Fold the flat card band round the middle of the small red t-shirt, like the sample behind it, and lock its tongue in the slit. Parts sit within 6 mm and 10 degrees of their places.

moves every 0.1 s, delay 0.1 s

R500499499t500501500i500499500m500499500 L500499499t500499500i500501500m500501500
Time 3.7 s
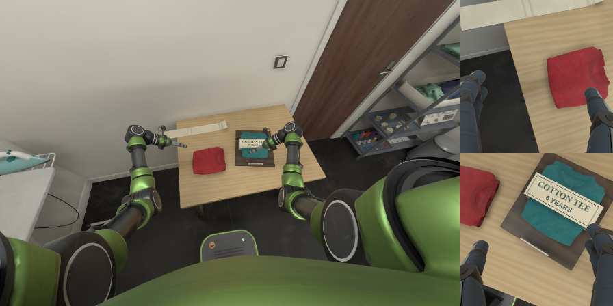C558 R547700383471589535583505556126t500425646i512574647m488574647e561649288 L416695382514591540599492485126t500575645i512426647m488426647e425642282

R499492499501502500500t500503501i500498501m500498501 L500497499t500497501i500503501m500503501
R497482499501504500500t500512504i500491503m500491503 L501493499t500488504i500509503m500509503
R495474498501507500500t500504500i500498500m500498500 L502489499500499499500t500496500i500502500m500502500
R492472498501509501500t500511503i500491502m500491502 L503487500500499498500t500488503i500509502m500509502
R490474498500510501500t500497497i500501498m500501498 L503487500500499497500t500502497i500500498m500500498
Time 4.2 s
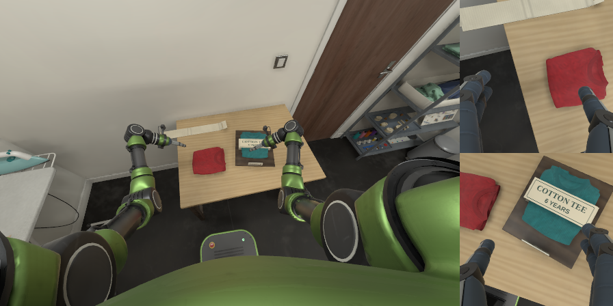C558 R546695383473589537585504552118t500433648i512568648m488568648e560650286 L416693382514591540599491485119t500567647i512432648m488432648e425642282

R489476499500511502500t500499498i500499498m500499498 L503487501501498497500t500500498i500501499m500501499
R488478500500512502500t500498497i500500498m500500498 L504487500501498496500i500500498m500500498
R487481499499512503500t500502499i500497499m500497499 L505487500501498496500t500497499i500503499m500503499
R486482499499513503500t500504500i500496500m500496500 L506487500500498495500t500496500i500504500m500504500
R487483499499513504500t500505500i500495500m500495500 L506487500500498495500t500496500i500504500m500504500
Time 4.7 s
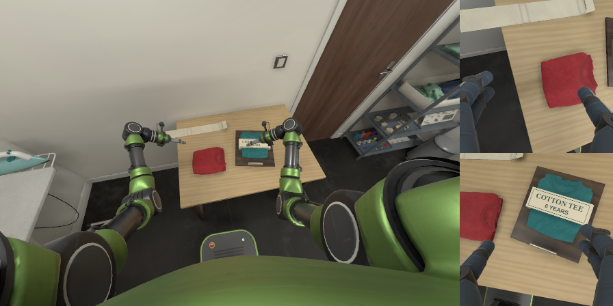C558 R542686383477588541592507538113t500434646i512564647m488564647e558651282 L418688382517590541598486488111t500565646i512436647m488436647e425642282

R487484499498513504500t500505500i500495500m500495500 L506487501500498495500t500495500i500505500m500505500
R486485500498512505500t500504500i500495500m500495500 L506487501500498495500
R486486500498512505500t500504500i500495500m500495500 L507488500500497494500t500496500i500504500m500504500
R486487500498512506500t500504500i500495500m500495500 L507488500501497494500t500496500i500505500m500505500
R486488499498512506500t500505500i500495500m500495500 L507488500501497494500t500496500
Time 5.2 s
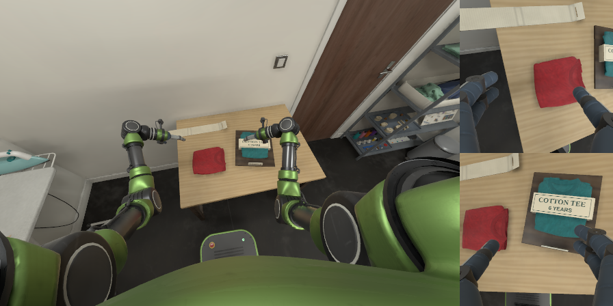C558 R536680383479588542597514519097t500442646i512556647m488556647e556652279 L421683383523588541597478492098t500558646i512443647m488443647e425642282

R486488499498512506500t500505500i500495500m500495500 L507488500501498494500t500496500i500505500m500505500
R486488499498512507500t500505500i500495500m500495500 L507488500500498494500t500495500i500505500m500505500
R486489500498511507500t500505500i500495500m500495500 L507488499500498494500t500495500i500505500m500505500
R486489500497511508500t500505500i500495500m500495500 L507488499500498494500t500495500i500505500m500505500
R487490500497511508500t500505500i500495500m500495500 L507489499500498494500t500495500i500505500m500505500
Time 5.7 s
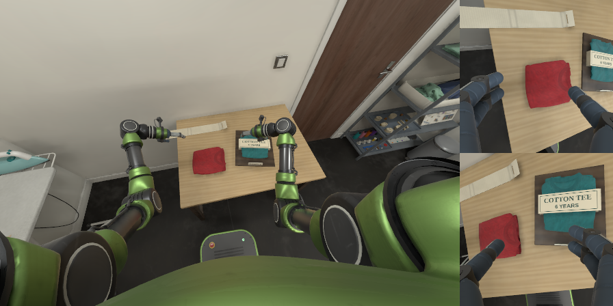C558 R531676384478588543597522504084t500449646i512550647m488550647e555653277 L423678384528586542596471494085t500552646i512449647m488449647e425642281

R487491499497511508500t500505500i500495500m500495500 L508489499500498493500t500495500i500505500m500505500
R487491499497511508500t500505500i500495500m500495500 L508489499500498493500t500495500i500505500m500505500
R486491499497510508500t500505500i500495500m500495500 L508488499500499493500t500495500i500505500m500505500
R487491499497510509500t500505500i500495500m500495500 L507489499500499494500t500495500i500505500m500505500
R487492500497510509500t500505500i500495500m500495500 L507489499500499494500t500495500i500505500m500505500
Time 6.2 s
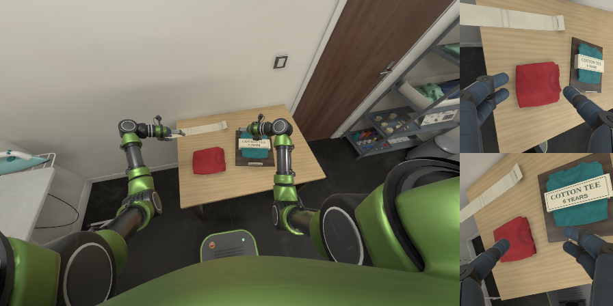C558 R524672384475587542593534487068t500457646i512542647m488542647e554654275 L427674384536583543592462497069t500543646i512457647m488457647e425643281

R487492500497510510500t500501500i500499500m500499500 L507489499499498494500t500495500i500505500m500505500
R487493500497509510500t500511498i500492499m500492499 L507490499499498494500t500495500i500505500m500505500
R487493499497509510500t500504500i500496500m500496500 L507490498500499494500t500495500i500505500m500505500
R487494499497509510500t500505500i500495500m500495500 L507490498500499494500t500495500i500505500m500505500
R487494499497509510500t500503500i500497500m500497500 L506490498500499494500t500495500i500505500m500505500
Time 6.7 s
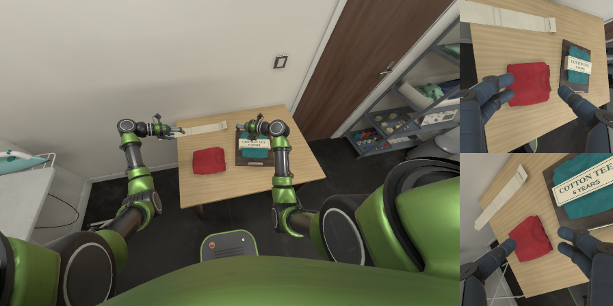C558 R520669384469585542586544474054t500464645i512536646m488536646e553654273 L429670384541580543589455499056t500537646i512463647m488463647e425643281

R487494499497508510500t500513498i500490499m500490499 L506490498500499494500t500495500i500505500m500505500
R488494500497508510500t500503500i500496500m500496500 L506491499500499494500t500495500i500505500m500505500
R488494500497508510500t500504501i500496501m500496501 L506492499500499494500t500495500i500505500m500505500
R488495500497507511500t500503500i500497500m500497500 L505492498499499494500t500495500i500505500m500505500
R488495499497507511500t500513497i500490498m500490498 L505493498499499495500t500495500i500505500m500505500
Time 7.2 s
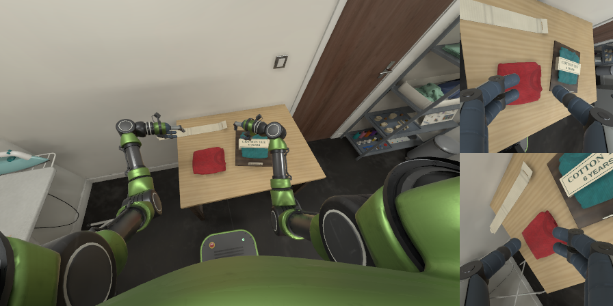C558 R514667384462583542576554462041t500471645i512529647m488529647e553654271 L432667384547577544585448500042t500530646i512470647m488470647e425643280

R488496499496507511500t500503500i500496500m500496500 L505493498499499495500t500495500i500505500m500505500
R489497499496507510500t500502502i500497501m500497501 L505495498500500496500t500495500i500505500m500505500
R490498499497506510500t500500502i500498501m500498501 L504496498500500496500t500495500i500506500m500506500
R491500499498505509500t500503500i500496500m500496500 L503498498500500497500t500495500i500505500m500505500
R492501499498504507500t500505500i500495500m500495500 L502499499t500495500i500505500m500505500
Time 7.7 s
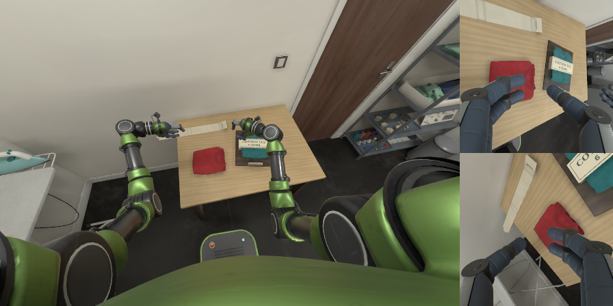C558 R509666385454579542563562453027t500478646i512523647m488523647e552655270 L433665383551574543582443501027t500522646i512478647m488478647e425643280

R495501499499503505500i500495500m500495500 Lt500495500i500505500m500505500
Rt500505499i500497499m500497499 L501500499t500493497i500505498m500505498
R499500499t500511495i500491497m500491497 Lt500485494i500512496m500512496
Rt500501500i500500501m500500501 Lt500496499i500503499m500503499
Rt500503500i500498500m500498500 Lt500494498i500505499m500505499
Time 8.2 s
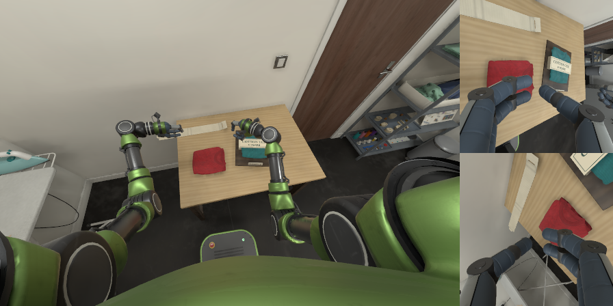C558 R507666385451577542558564450009t500488643i512514645m488514645e552655268 L434665383552574543581442501004t500509642i512488644m488488644e425643280

Rt500494503i500502502m500502502 Lt500508503i500496502m500496502
Li500496502m500496502
Rt500496501 Lt500507503
R501499499 L501498498
R501498498
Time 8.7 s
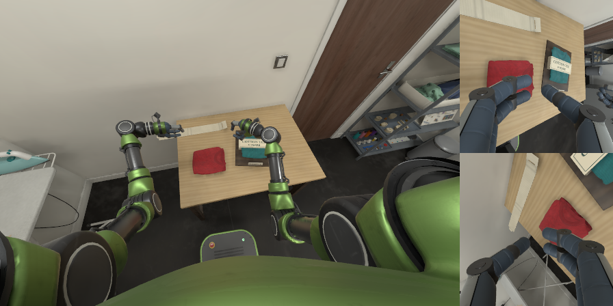C558 R507667385451577542558564450016t500483646i512516647m488516647e552655268 L434665383552574543581442501013t500516645i512485646m488485646e425643280

hold
R501499498
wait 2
B500499500
B500491501
B499477502
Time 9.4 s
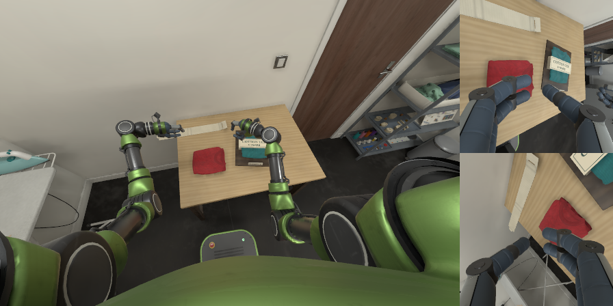C558 R508666384451577542558564450017t500482646i512516647m488516647e552655268 L434665383552574543581442501014t500517646i512485646m488485646e425643280

L503499499500500500500 B498462503
B497451504
L509497499 B497445504
B498444504
B498448504
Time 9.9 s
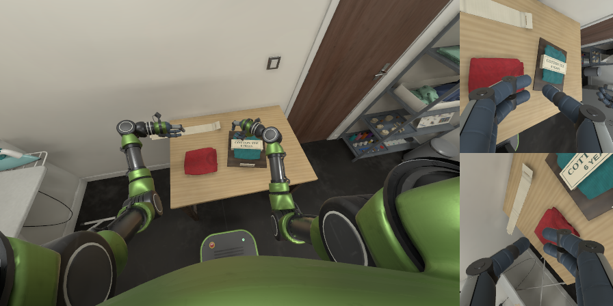C558 R509666384451577542558564450017t500482646i512516647m488516647e553655268 L435665383552573543581441501014t500516646i512485646m488485646e426644280

B498456504
B498469503
B499484502
B502496501
B508501502
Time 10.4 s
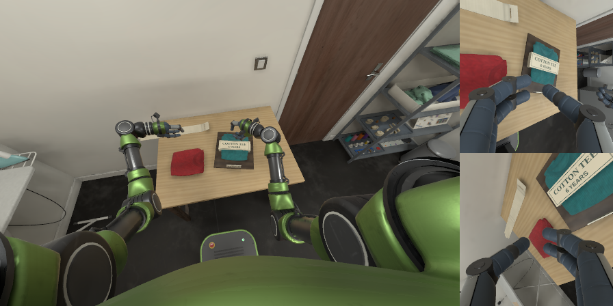C559 R506667384451576542558565450017t500482646i512516647m488516647e549655268 L432664383552574543581442502014t500516646i512485646m488485646e422643279

B515501504
B523499506
B530498508
B536498510
B541498512
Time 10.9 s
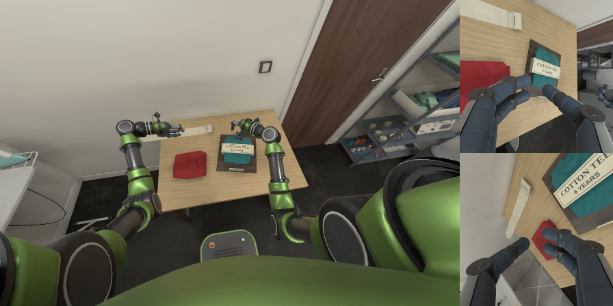C558 R508666385452577542558564450017t500482646i512516647m488516647e553655270 L434665384553573543581441501014t500516646i512485646m488485646e426643282

B546498513
B550499514
B553499515
B555499515
B556499515
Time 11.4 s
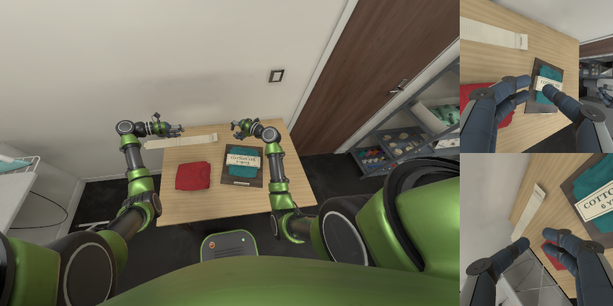C558 R508666385451577542558564450017t500482646i512516647m488516647e552655272 L434665383552573543581441501014t500516646i512485646m488485646e424643283

B555499515
B554498515
B551498515
R500498497500500500500 B548499514
B544499512
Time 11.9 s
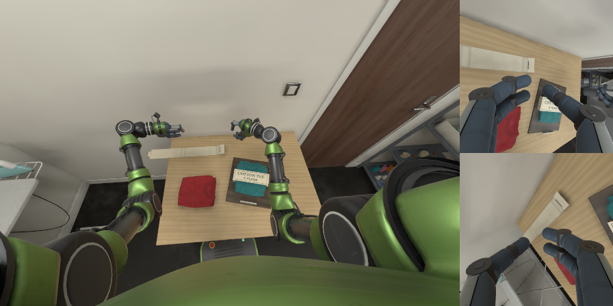C559 R507667384451577542558564450017t500482646i512516647m488516647e551655270 L434665382552574543581441502014t500516646i512485646m488485646e424643281

B539499511
B532499509
R501499498 B525499507
B518499505
B511500503
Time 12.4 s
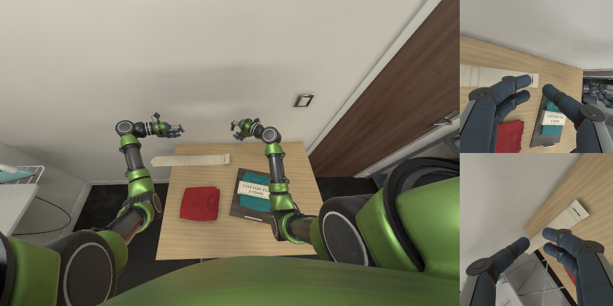C559 R508667383451577542558564450017t500482646i512516647m488516647e552655267 L434665382552573543581441502014t500516646i512485646m488485646e425644278

hold
hold
hold
hold
hold
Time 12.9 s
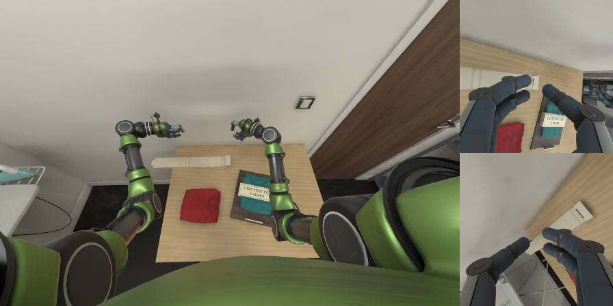C558 R508666384451577542558564450017t500482646i512516647m488516647e552655268 L434664383552573543581441501014t500516646i512485646m488485646e425644280

hold
R500501500 L500501500
R501505498e500505501 L500504498e500505501
R501510497e500511501 L501510497e500511501
R501517498e500519502 L501517497e500518501
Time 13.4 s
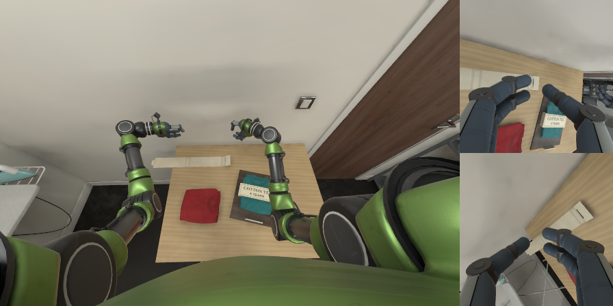C558 R507667384451577542558564450017t500482646i512516647m488516647e552656268 L434665383552573543581441502014t500516646i512485646m488485646e425644279

R500523499e500524502 L501523499e500523502
R500529500e500527502 L500529500e499526502
R500534500e500528500 L500534500e500528501
R501532499e500528500 L500532499e500528501
R501530498e500528500 L501530498e500528501
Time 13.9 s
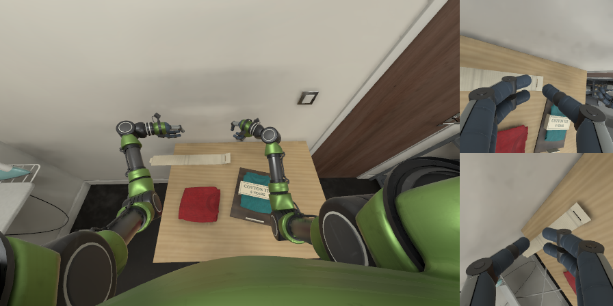C558 R507667384451577542558564450017t500482646i512516647m488516647e552655268 L434666383552573543581441501014t500516646i512485646m488485646e425643280

R501527498e500528501 L501527498e500527501
R500527498e500528501 L501527498e500527502
R500527499e500528502 L500526499e499527502
R500528499e500528502 L500527499e499527502
R501527500e500528502 L500526500e499527502
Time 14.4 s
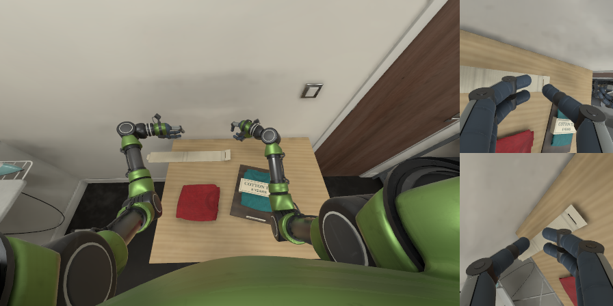C558 R507668384451577542558564450017t500482646i512516647m488516647e552656268 L434666383552573543581441501014t500516646i512485646m488485646e425645280

R501527499e500528502 L501527499e500527502
R501526499e500528502 L501526499e500527502
R500527499e500528502 L501527499e500527501
R500527499e500528502 L500528499e500527501
R500528499e500528502 L500528499e499527501
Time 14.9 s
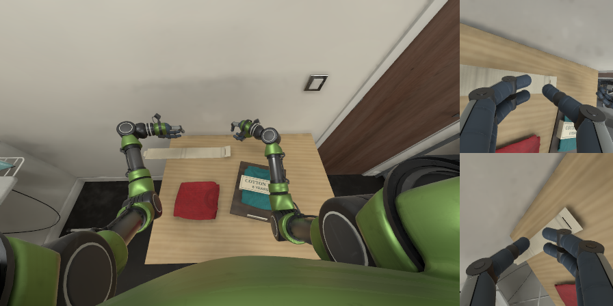C558 R507668384451577542558564450017t500482646i512516647m488516647e552656268 L434666383552573543581441501014t500516646i512485646m488485646e425645280

R500527499e500528501 L500527499e499527501
R501527499e500528501 L500526499e500527501
R501527499e500528501 L501526499e500527501
R501527499e500528502 L501526499e500527501
R500527499e500528502 L501527499e500527501
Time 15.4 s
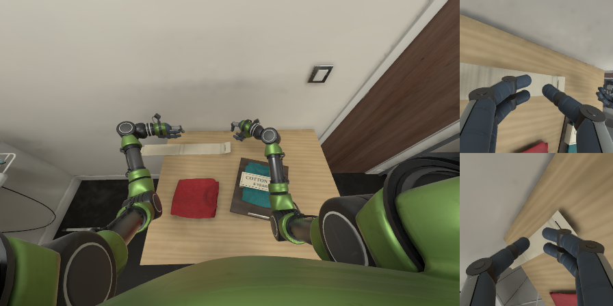C558 R507668384451577542558564450017t500482646i512516647m488516647e552655268 L434666383552573543581441501014t500516646i512485646m488485646e425643280

R500527499e500528502 L500527499e500527501
R500525499e500528502 L500526499e499527501
R500522499e500528503 L500522499e499527502
R501516499e500523503 L500516499e499523502
R501510499 L501510499
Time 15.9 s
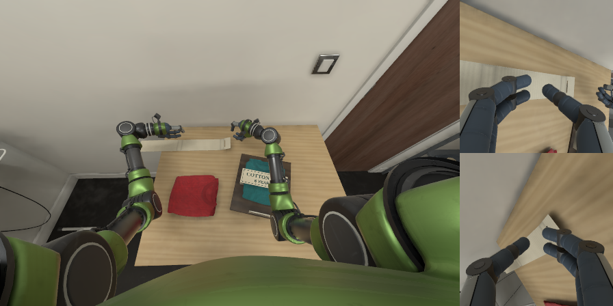C558 R507668384451577542558564450017t500482646i512516647m488516647e552655268 L434666383552573543581441502014t500516646i512485646m488485646e425643280

hold
hold
hold
L500500499
hold
hold
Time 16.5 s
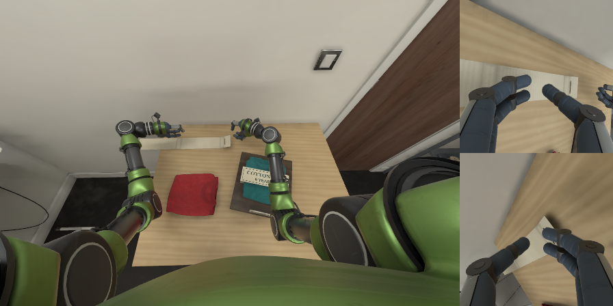C558 R508666384451577542558564450017t500482646i512516647m488516647e552655268 L434665383552573543581441502014t500516646i512485646m488485646e425643280

hold
R500500500
R500503500 L501503499
R500507500 L501507499
R500512500 L500512500
R500515500 L500515500
R500518501 L500518500
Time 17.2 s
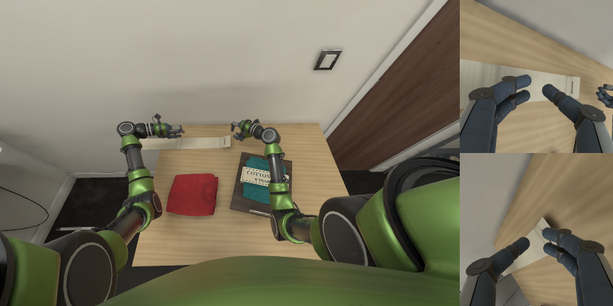C558 R507670385451577542558564450017t500482646i512516647m488516647e552655268 L434668383552573543581441501014t500516646i512485646m488485646e425643280

R500520500 L500520500
R500521500 L500521500
R500521499 L500521500
R500519499 L500519499
R501517499 L501516499
